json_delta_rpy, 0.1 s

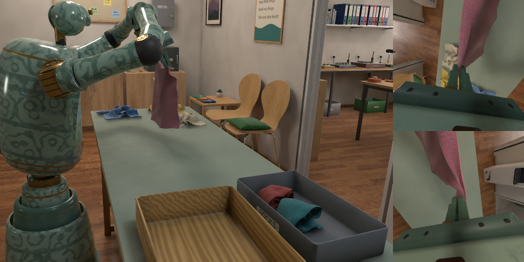R 492 -98 332, 42 2 -91, 91 -1 42, 3. L 499 147 331, 43 0 -90, -90 0 -43, 5. Base. Camera 148 -1454 469, 32 91 -28, 95 -32 2

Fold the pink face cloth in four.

{"right": {"position": {"x": 6.6, "y": -11.0, "z": 2.8}, "rotation": {"roll": -0.5, "pitch": -0.5, "yaw": 0.0}, "grip": 0.00}, "left": {"position": {"x": 6.5, "y": -10.7, "z": 2.8}, "rotation": {"roll": 0.2, "pitch": -0.7, "yaw": 0.0}, "grip": 0.06}}
